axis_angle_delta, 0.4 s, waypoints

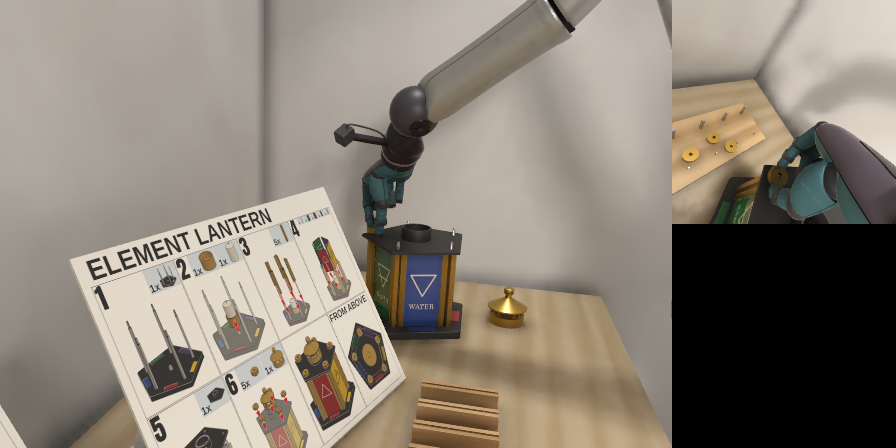R 584 -237 965, 0 0 -100, 45 -89 0, 10, tips 14 30 124, 17 64 125, 7 45 70, -10 42 62, -22 41 56. Base. Camera 432 821 1255, 20 -94 -26, -98 -21 3

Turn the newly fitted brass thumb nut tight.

position: 0.0 0.0 0.0; gripper: 1.6; thumb: 0.2 -0.4 -0.1; index: -0.2 0.4 -0.1; middle: 0.0 0.0 -0.1; ring: 0.0 0.0 0.0; little: 0.1 0.0 -0.1
base: 0.0 0.0 0.0
